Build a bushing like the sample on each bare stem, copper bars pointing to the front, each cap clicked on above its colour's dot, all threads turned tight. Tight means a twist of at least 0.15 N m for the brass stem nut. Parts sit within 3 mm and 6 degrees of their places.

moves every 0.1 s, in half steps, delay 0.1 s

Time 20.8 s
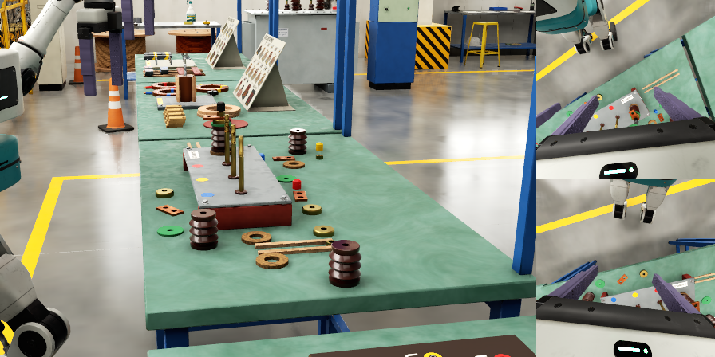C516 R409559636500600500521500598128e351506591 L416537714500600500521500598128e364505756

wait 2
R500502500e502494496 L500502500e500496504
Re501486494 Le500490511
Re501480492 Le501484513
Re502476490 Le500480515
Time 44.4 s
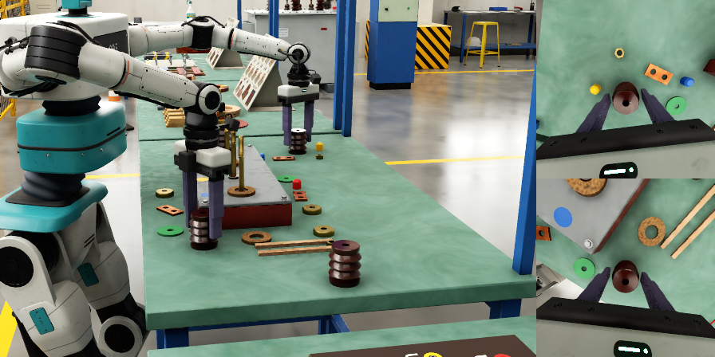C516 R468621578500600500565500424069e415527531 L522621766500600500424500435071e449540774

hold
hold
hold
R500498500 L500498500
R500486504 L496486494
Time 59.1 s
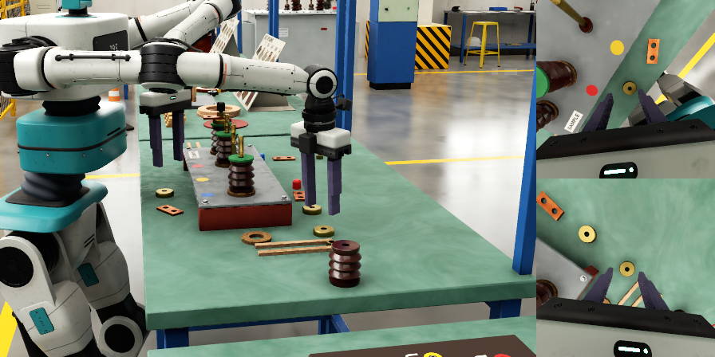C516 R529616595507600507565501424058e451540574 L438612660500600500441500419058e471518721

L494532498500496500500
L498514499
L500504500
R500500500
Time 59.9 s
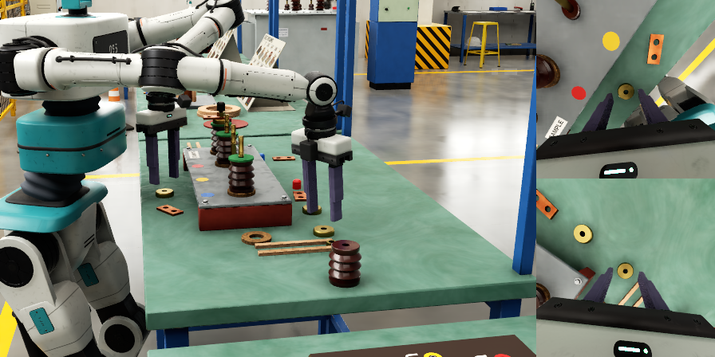C516 R529619595508600506565500424058e451541574 L436620660500600500443500418058e472521718

R500538500 L501536498
R500538500 L500538500
R500526500 L498526499
R500514500500500500476 L498514499498500499476
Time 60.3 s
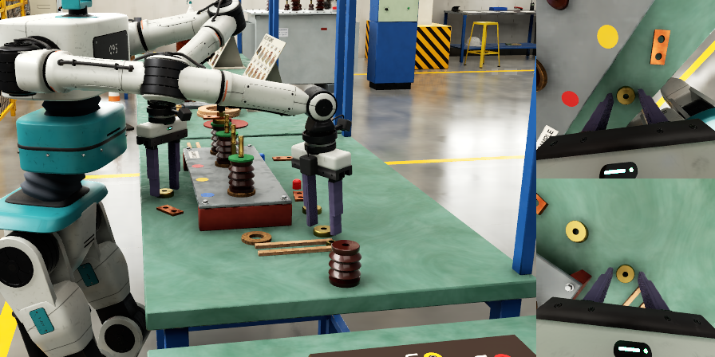C516 R529627595507600506565500424058e452545576 L436627660500600500443500418058e473525715

hold
R500502500
hold
hold
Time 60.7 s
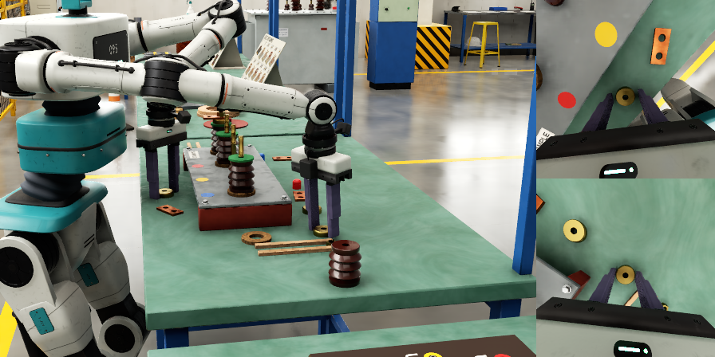C516 R529627595507600506565500424043e452545576 L436628660500600500443500418042e473526716

R500500500
R500498500 L502498501
R494488499 L502484501
R484472502 L506466502
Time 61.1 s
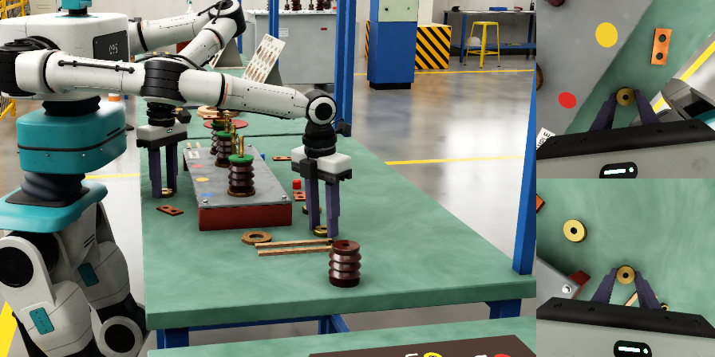C516 R528626595507600506565500424043e451545575 L437626660500600500443500418042e473525716

R466446503e480446450 L513436510
R447428506 L523410517
R431416509 L537400525
R418414513 L548398534502500501500
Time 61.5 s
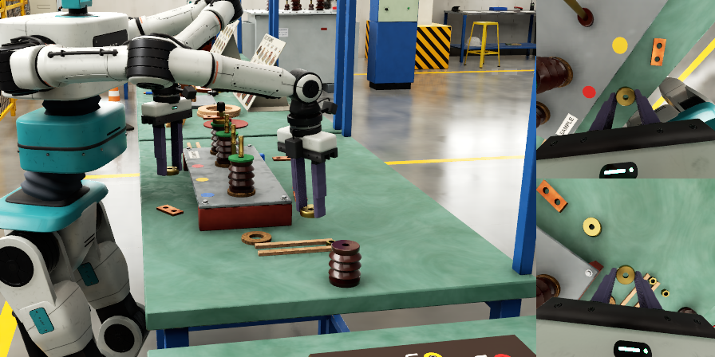C516 R518612596508599506565499424043e445531561 L442608663500600499443500418042e469515729

R415414515 L558398538
R414416517 L564404543
R414420524 L570412545
R413422530 L572420546e466488559
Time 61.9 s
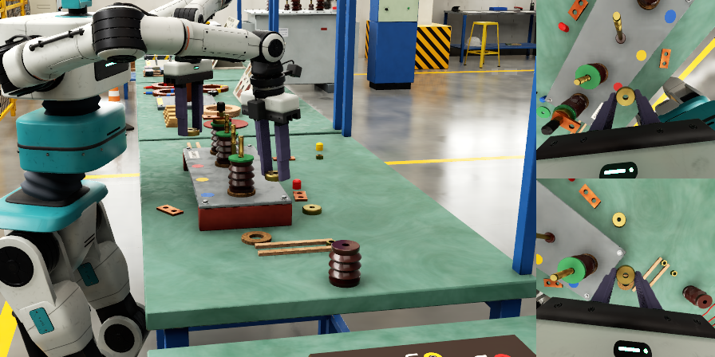C516 R499594600509599506565499424043e434519550 L456587673500600499443499418042e461510748

R416426538 L566436544e472492545
R426430546 L556454537
R449444552 L539470526
R471456553e502468525 L524484515
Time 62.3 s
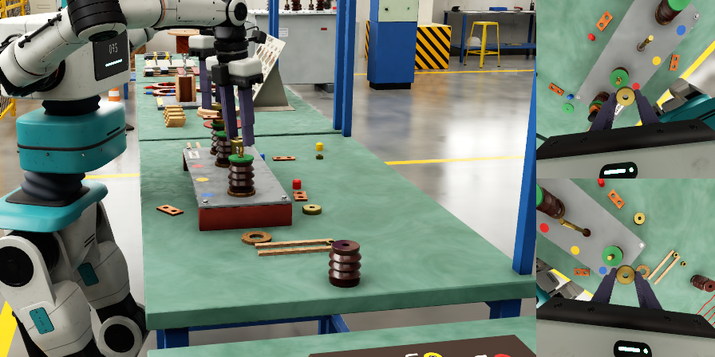C516 R483579609508599506565499424043e428510548 L467576681499600500443499418042e456510755

R483472540e504476521 L512494507
R488482523e502488512
Re499494502
R497496501 L501498498
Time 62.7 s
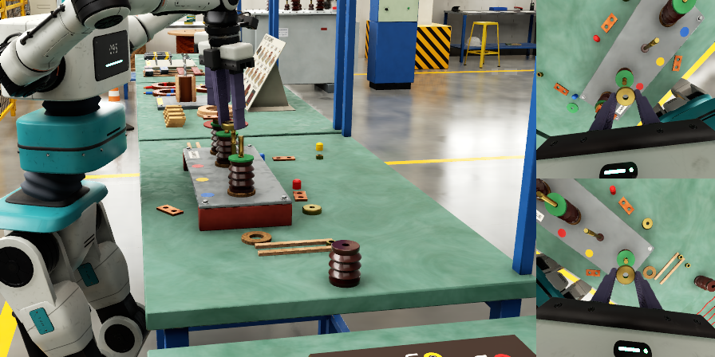C516 R480574615508600506565500424043e429506552 L469575682500600500443500418042e456510756

R500500500
L500500500
R501500503 L500500500
R508502508 L509502495
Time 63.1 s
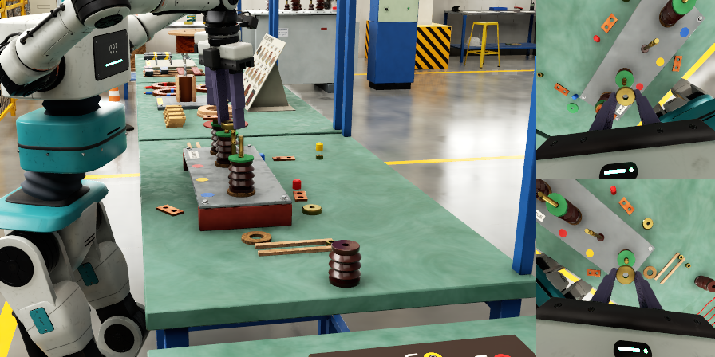C516 R480575615507600506565500424043e429506552 L469575682500600500443500418042e456509756

R516506513 L516506489
R521510518 L519512486
R519512517 L519514486
R513512510 L513512490
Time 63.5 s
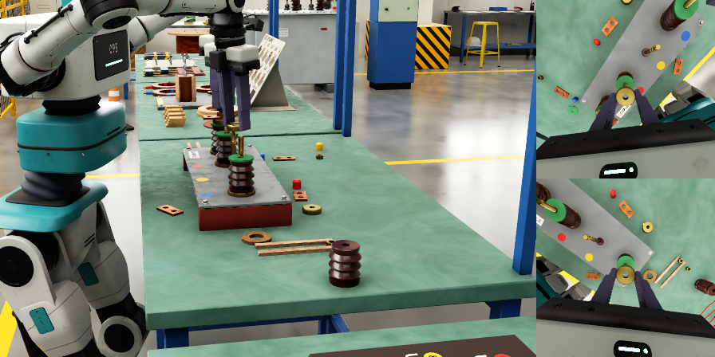C516 R484576618507600506565500424043e432507555 L473577680500600500443500418042e458510754

R507512505 L506512496
R503512503 L503512499
R502512501 L500512500
R500514500 L500512500
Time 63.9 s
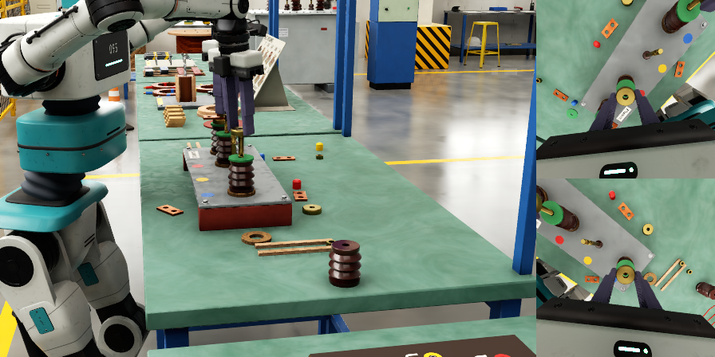C516 R485579620507600506565500424043e434508556 L474580679500600500443500418042e459511752

R498516499 L500516500
R498524499 L498524499
R500534500 L500532500
R500540500 L500540500
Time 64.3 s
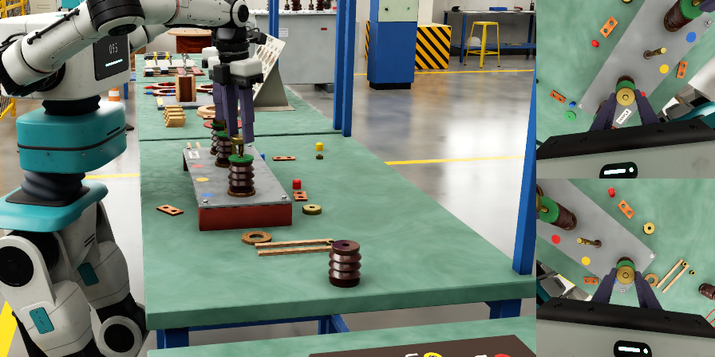C516 R485586620507600506565500424043e435511556 L474586679500600500443500418042e460514752

R500540500 L500540500
R500526500 L500528500
R500514500500500500513 L500514500500500500513
Le498494499
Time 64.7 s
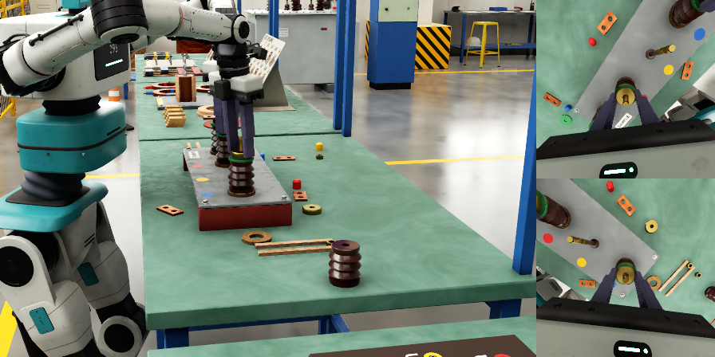C516 R485592620507600506565500424043e436514555 L474592679500600500443500418042e461517752

L500502500
hold
L500500500
hold
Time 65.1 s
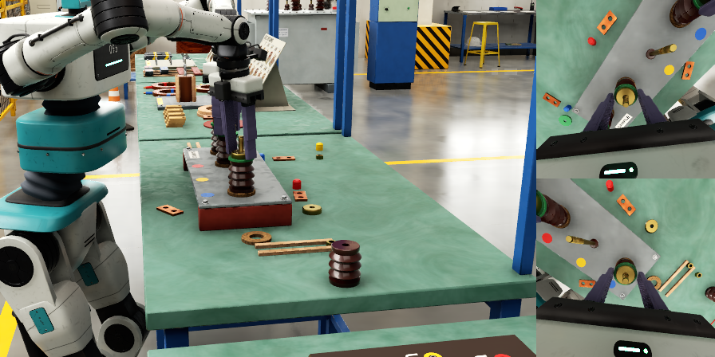C516 R485592620507600506565500424056e436514555 L474592679500600500443500418055e461516752

L500498500
R500492500 L506488496
R500482500 L517478492500498500500
R497466501500504500500 L544480480500492500500
R491454500502508501500 L572492464500482500524
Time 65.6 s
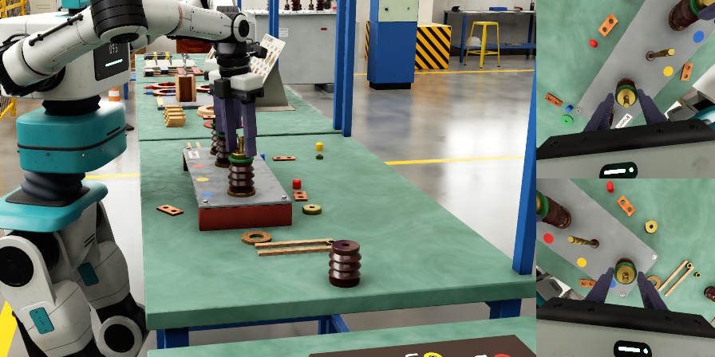C516 R485589620507600506565500424056e435512556 L477589677500600500444500417055e462515749

R481450505501520503500e482468501 L589520456500472500500
R463456510500534504500e481462505 L593546455500464500500
R443480517500544504500e478468499 L591564456499458497500
R429510517502550505489e481476498 L587572459499456497500
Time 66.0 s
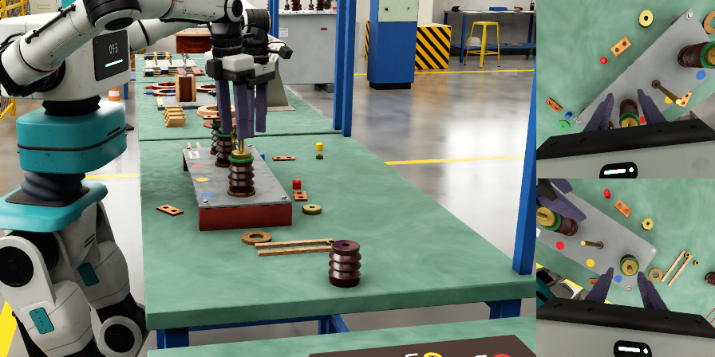C516 R479579621507600505548501412056e431505556 L497595668499600500465500406069e469520735

R427534517501556507500 L580576461499458497500
R431546518501560507500 L574576465499462497500
R436554518501560507500 L563568471499470497500
R441558516499560506500 L546556479501478498500
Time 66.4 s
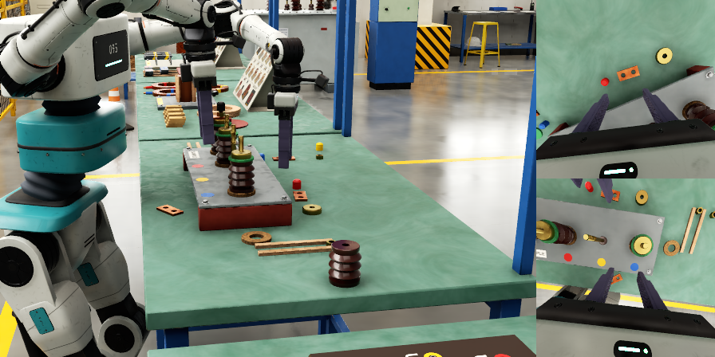C516 R463587625505600504506503400045e429502557 L514611660499600500495500400079e474531720

R443562515499560506500 L528540486502486496500
R446566514500560504500 L514528493500492496500
R449572513500560504500e519494537 L505514498499496497500
R454574511498558504500
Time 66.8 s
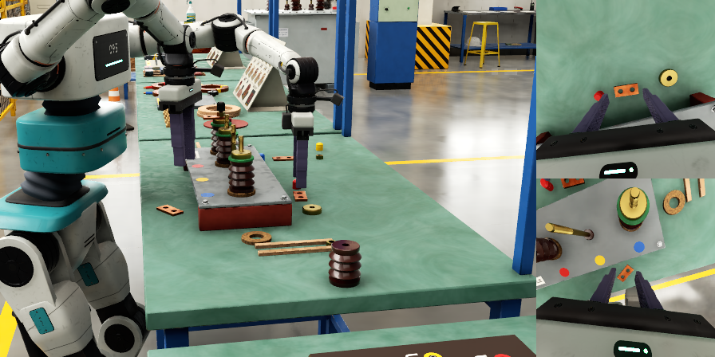C516 R450602628502600502461502408045e433500563 L519619657500600500505500400079e475535715

R466570507498550504500 L502500501
R478564506499540502500
R490546502499528502500
R497526501499516502500
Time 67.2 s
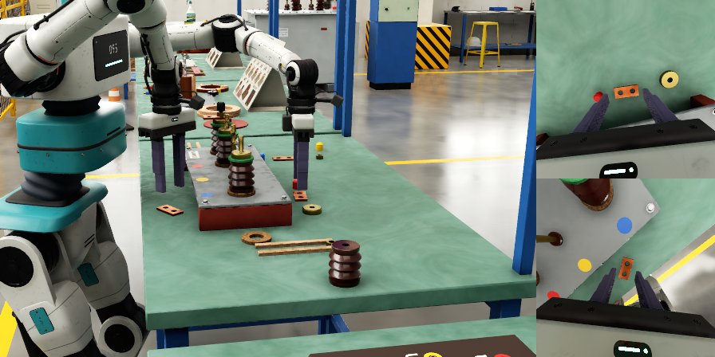C516 R443617630500600500431500427045e439503572 L519620657500600500505500400079e475535715

R500512500500508500500
hold
hold
hold
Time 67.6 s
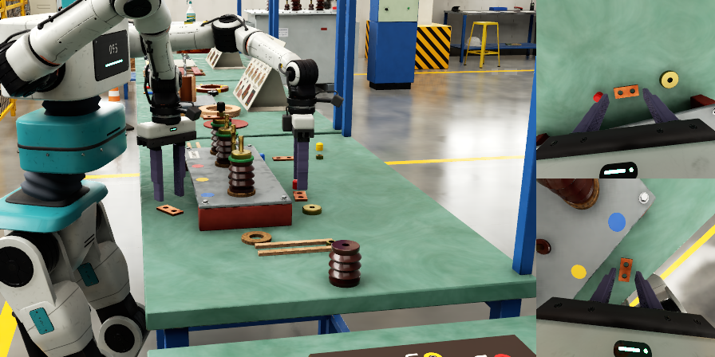C516 R443620630500600500427500431045e440503573 L519620657500600500505500400079e475535715

R500512500 L501512498
R500526500 L499526497
R500534500 L499534497
R501532503 L501534498
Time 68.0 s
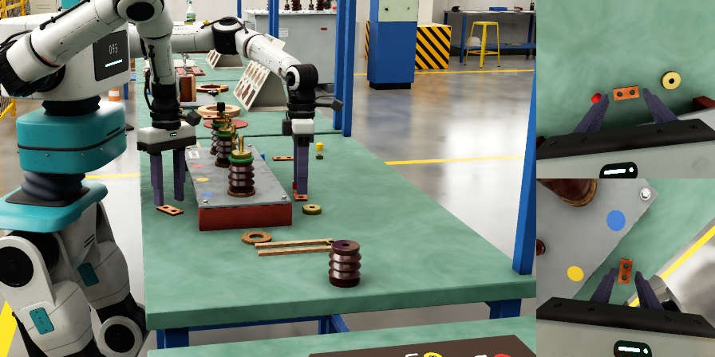C516 R443624630500600500428500431045e442506574 L519624657500600500505500400079e475538714

R500524500 L500524500
R500512500500498500476 L500514500500500500475
R500504500
R500502500
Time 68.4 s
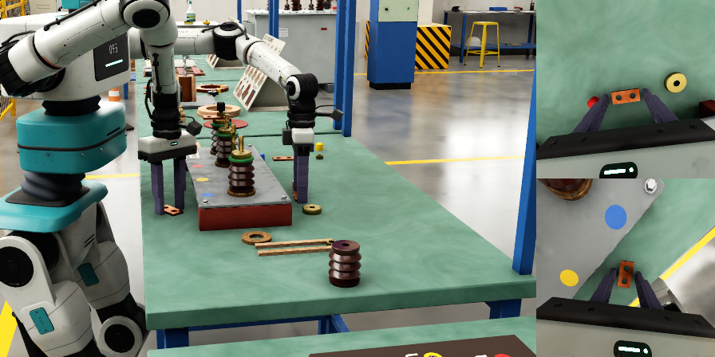C516 R443628630500600500428499431045e444508576 L519628657500600500505500400079e475540714

L500500500
R500500500
hold
R500498500 L499498502
R501484498 L495486502
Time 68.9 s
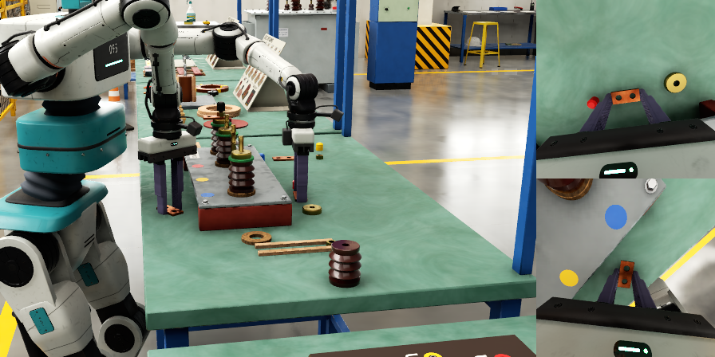C516 R443628630500600500428500431030e444508576 L519628657500600500505500400063e475540714

R505466498 L491468505
R513438495 L477444512
R526412491 L463422519500502500500e492438544
R536402487500488500500 L452410525499510502500
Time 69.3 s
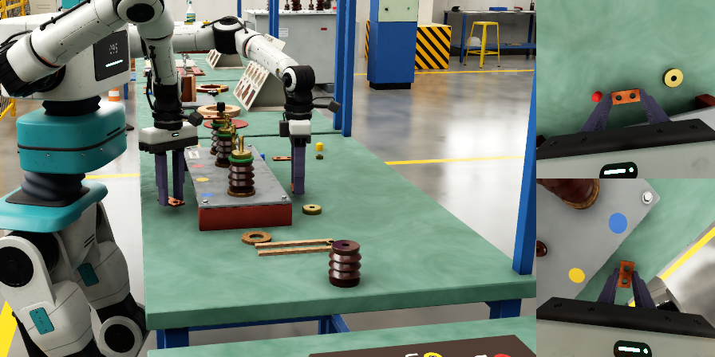C516 R446617629500600500428500431030e437502569 L516619659501600500504500400063e474531721

R545404482500474500500 L444408528501522503500
R547414481500458500500 L447416527501538503500
R547426483500446500500 L449426526501552503500
R547436483500440500500 L449434526501558503500
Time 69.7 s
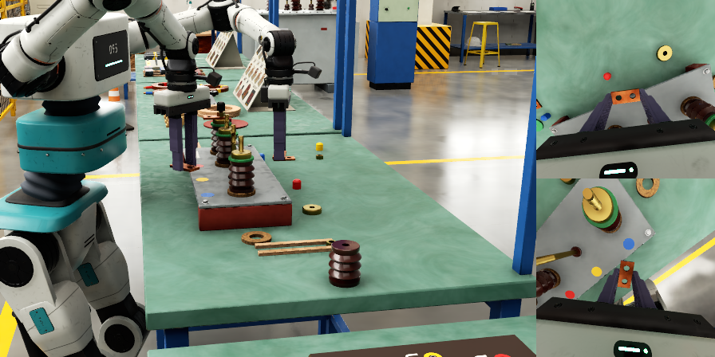C516 R456597625500600500447500415030e430500560 L504599664501600500482500402063e470520732

R548442484500440500500 L452440525501558503500
R552444481500440500500e499504493 L452444525501558503500
R553446479500442500500 L450446524499560502500
R552454481499448497500 L448450525500560500500
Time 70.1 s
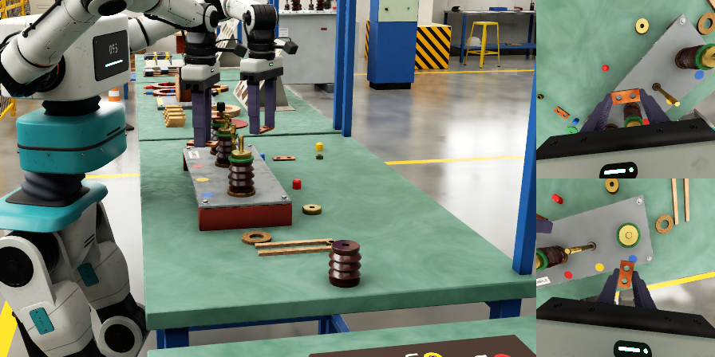C516 R467583621499600501491500400030e430502557 L493586670500600500441500419063e466515742

R547464483499458497500 L444456528502558501500
R534474486500472500500 L440460533501558503500
R521484492500484500500 L436468533501556503500
R510494498498492499500 L438482532501548503500e477494538
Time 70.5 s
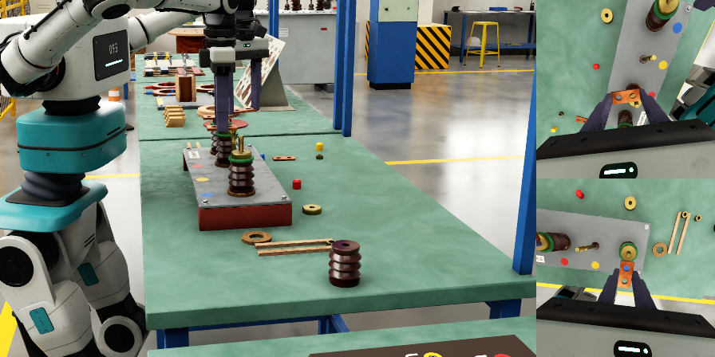C516 R476576618499600501518501402030e431503557 L480577677501600500411500453063e461513751

L446494529501538503500
L461500520499526502500
L476504511500514500500
L489504504502506501500
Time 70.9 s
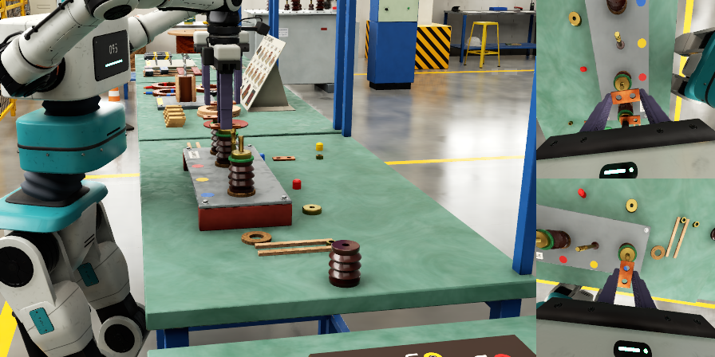C516 R476576618500600500521500402030e432503558 L470575682500600499403500477063e458513756

hold
L500500500
hold
R500498500
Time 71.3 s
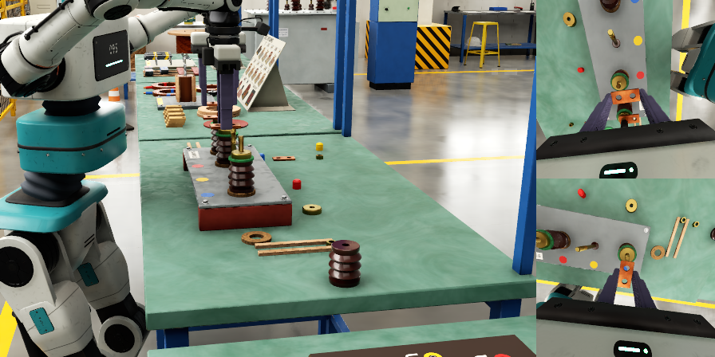C516 R476576618500600500521500402030e432503558 L469576682500600500402500479063e458514756

hold
R506500501 L500502496
R512504503 L501504487
R515510505 L503508482
R518512503501500498500 L505510483
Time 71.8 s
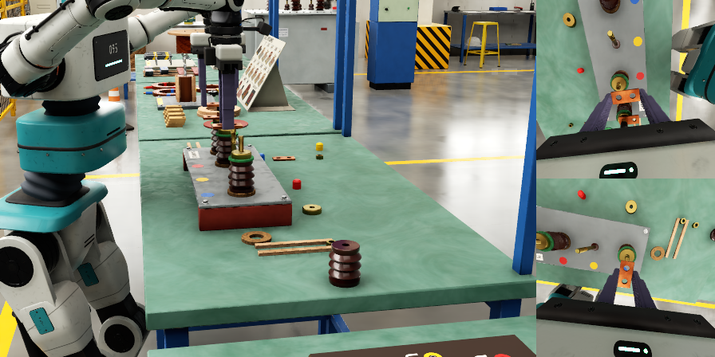C516 R478576618499600500521500402030e433504559 L469576680500600500402500479063e459514754

R514512502 L504510486
R508512501 L502512490
R504512502 L500512496
R502510501 L499512497
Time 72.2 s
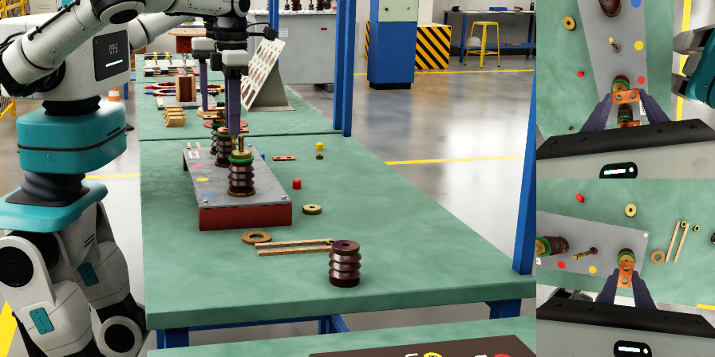C516 R481579619500600500521500402030e434505560 L470579678500600500402500479063e460514752

R499510502 L500512500
R500514500 L500514500
R500518500 L500516500
R500520500 L500520500
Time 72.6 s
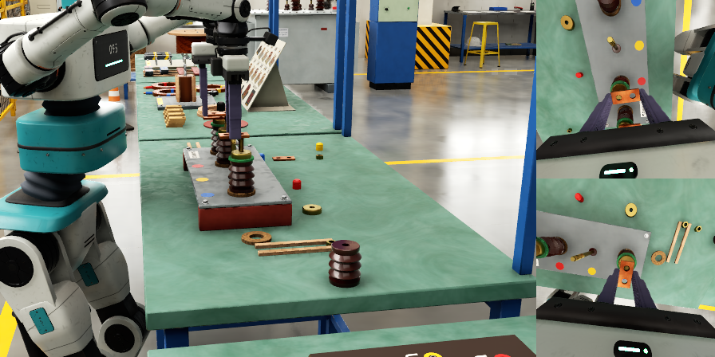C516 R481582619500600500521500402030e435507560 L470582678500600500402500479063e461516752

R500524500 L500526500
R500528500 L500528500
R500524500 L500524500
R500516500 L500516500
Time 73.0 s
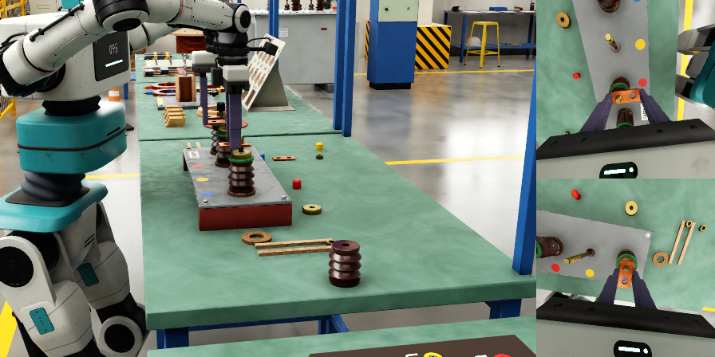C516 R481588619500600500521500402030e436509559 L470588678500600500402500479063e462518752

R500508500500500500512 L500508500500500500513
hold
hold
R500500500
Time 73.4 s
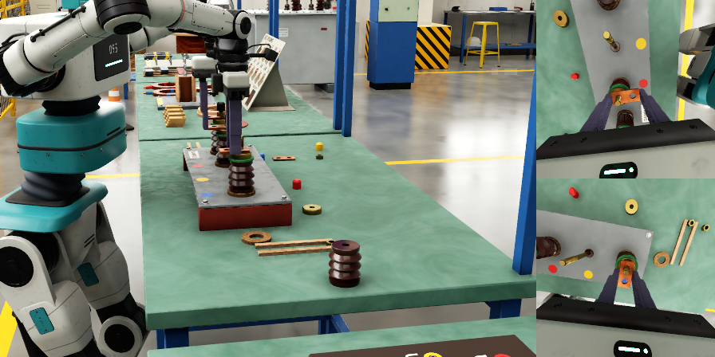C516 R481590619500600500520500402042e437510559 L470590678500600500402500479063e462519752

hold
hold
R500492500 L501492503
R500476500e494486504 L502476505
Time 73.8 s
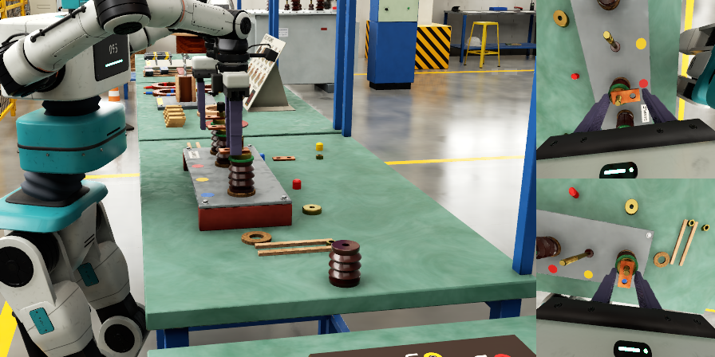C516 R481590619500600500520500402042e436509559 L470590678500600500402500479076e462519752

R505456493500490500500e490480502 L513470521498496499500
R513440484500472500500 L531474548500488500500
R528444471499458497500 L551488572500480500500e468508554
R541470457497448497500 L567508588500474500500e464520558
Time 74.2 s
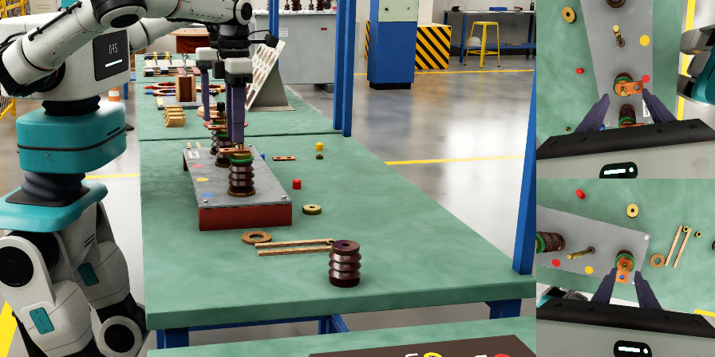C516 R483579616501600500535500406042e434506559 L475584685500600500404500473076e457519760

R546494448497442497500 L575524593500468500500e466526553
R547510446497440497500 L577534594502464501500
R546518448497438497500 L580538591502462501460
R545524452497438497500 L582540588501460498460
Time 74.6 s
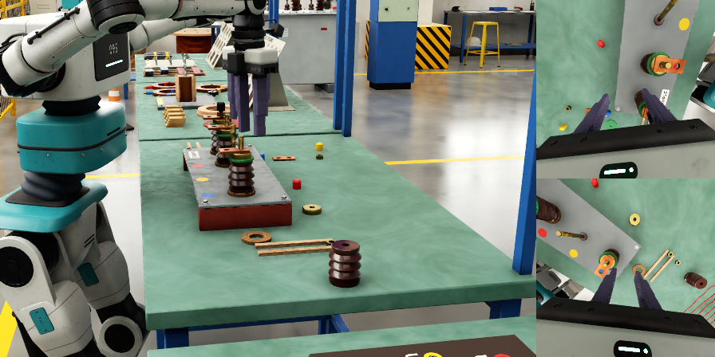C516 R492577606503600499567497426042e435510556 L489588704499600499412499453076e451524769

R541528455495440496500 L585542587501460498460
R539530456495440496500 L585544585501462498500
R540530458495440496492 L587546581503462499500
R540530458493440495500 L590546578503460499476
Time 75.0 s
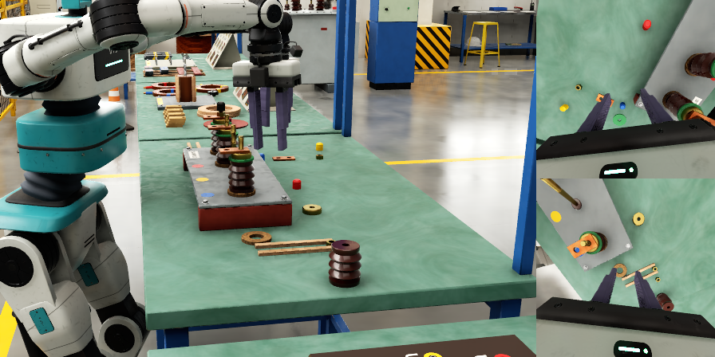C516 R503584595506600499595494471042e437518553 L510599726499600499433499426047e451531771

R538530458493440495500e503518497 L590548574502462496500e531514474
R537532459493440497500 L590550569502466496500e536516461
R537532459493440497500 L581548559502470496500
R537534459493440497500 L568548545501476498500
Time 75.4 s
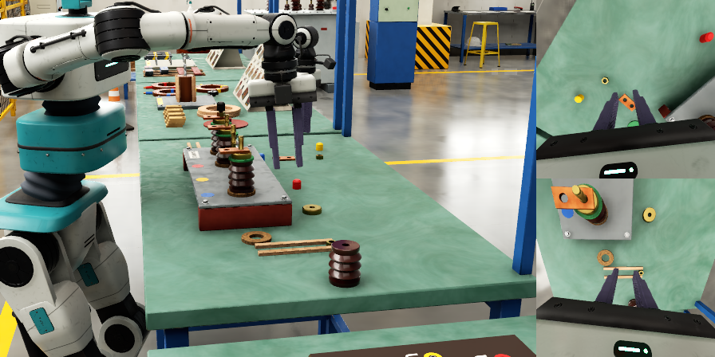C516 R512591586510599498598491517034e438523553 L529610743499600499456499410034e459535763

R537534459493440497500 L548540530502484496500
R537536459491440496500 L527530514502490496500
R536536461491440496500 L512520503
R537538459491440496500 L505508498501498498500
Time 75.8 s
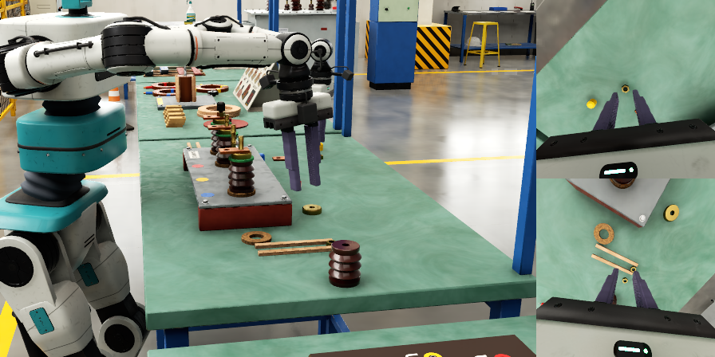C516 R519598578513599498583491555034e440528554 L537617749499600499467499406034e463539757

R538542458491440496500
R539546456488440497500 L501500498
R537548459488444497500
R531548468491452496500
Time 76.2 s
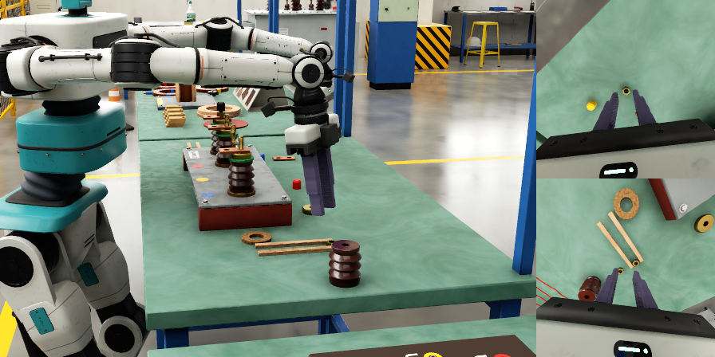C516 R529609567516599497544496589034e444538559 L538618749500600500467500405034e464540757

R521542476493462497500
R511530490494476498500
R504518495496488498500
hold
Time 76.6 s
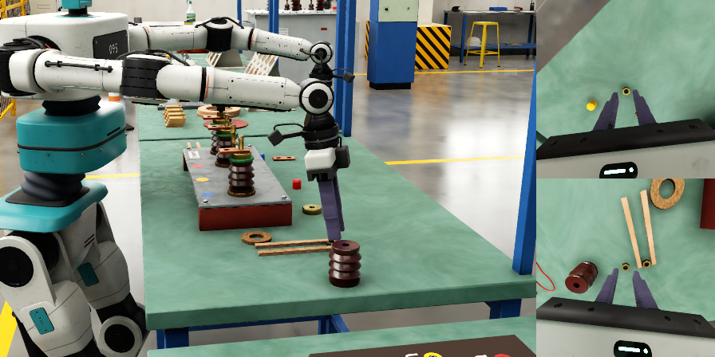C516 R532617563518598497521499598034e446542561 L538618749500600500467500405034e464540757

hold
hold
R500514500 L501516498500502500500
R500528500 L501530498
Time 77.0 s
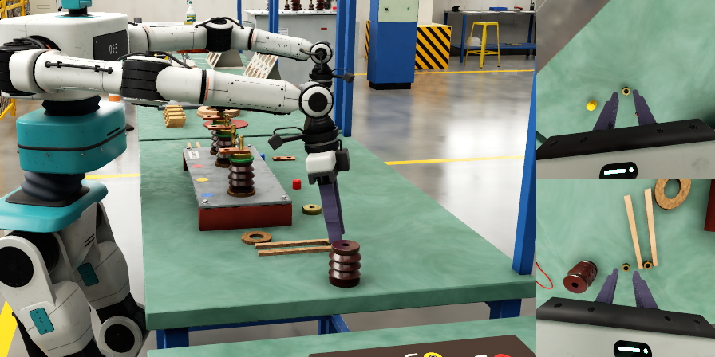C516 R533618563518598497520500598034e446542561 L538618749500600500467500405034e464540757

R501538503 L501538498
R502536501 L501536498
R500526500 L501526498
R500514500498500499466 L501514498500502500466
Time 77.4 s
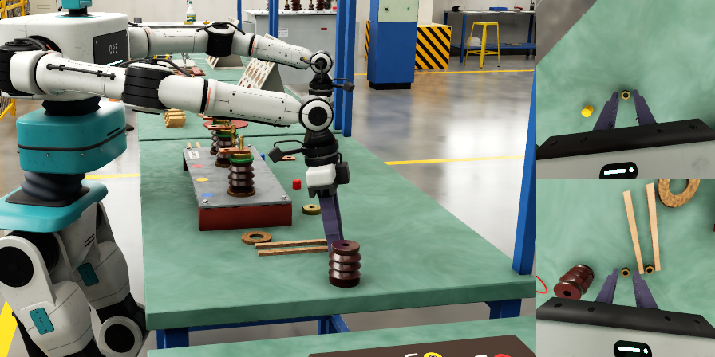C516 R533625563518598497520500598034e446546562 L538626748500600500467500406034e464543755

hold
R500502500500500500500
hold
L499500502
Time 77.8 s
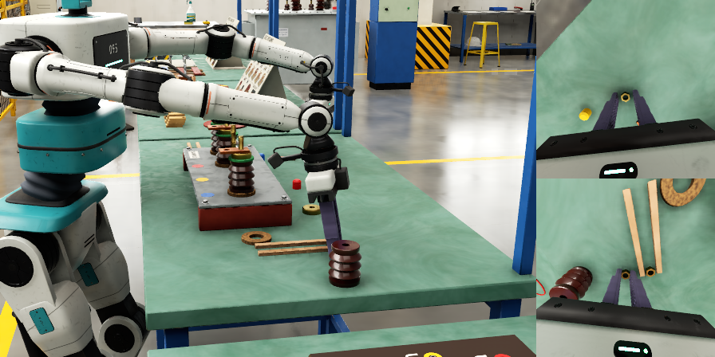C516 R533627563519598496520500598018e446547562 L538627748500600500466500406018e465544755

hold
R498498499 L498498499
R496486505 L494486493
R491470511 L488470486500498500500
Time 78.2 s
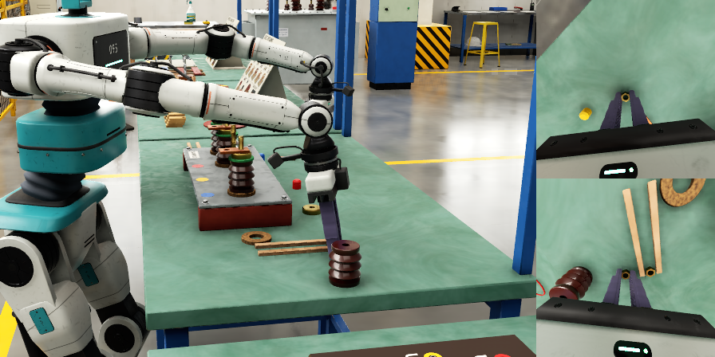C516 R532627563518598496520500598018e446546561 L537627748500600500466500406018e464543756

R480448526500494500500 L470448469500486500500
R467430540501486503500 L453432452500474500500
R456418555501480503500e472444464 L440424437499464502500
R450418565501476503500e471440470 L433424428499454502500
